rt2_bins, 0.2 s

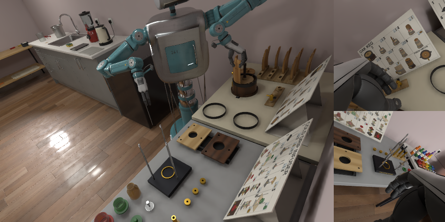R 412 -271 962, 0 0 -100, 100 0 0, 59, tips 15 10 124, 24 84 125, 6 84 125. L 409 263 1046, -1 -1 -100, -48 -88 1, 18, tips 15 -30 124, 24 -64 126, 6 -63 125. Base. Camera 1385 -138 1575, -80 -3 -60, 11 97 -21

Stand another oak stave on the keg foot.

0 128 128 128 128 128 128 96 128 128 128 128 128 128 128 128 128 118 169 127 127 128 120 205 128 128 128 128 128 128 128 128 128 128 128 128
